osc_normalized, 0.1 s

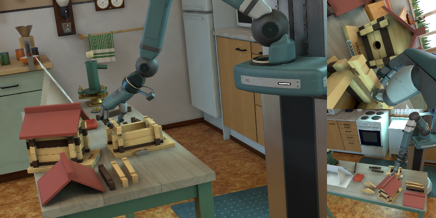R 379 -441 102, -15 -37 -91, 88 -46 4, 12, tips 14 34 124, 24 60 125, 6 61 125. Base. Camera 1350 918 550, -64 -73 -24, -73 68 -11

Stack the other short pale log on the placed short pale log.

[0.002, -0.003, -0.014, -0.004, -0.002, -0.007, 1.00, 0.000, 0.000, 0.000, 0.000, 0.000, 0.000, 0.000, 0.000, 0.000, 0.000, 0.000, 0.000]
